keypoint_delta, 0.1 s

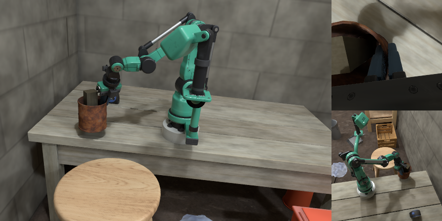R -183 387 872, -28 90 33, 76 0 65, 5. Camera 510, 4 41 91, 99 -10 0

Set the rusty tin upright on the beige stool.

R521500457494500487482500486
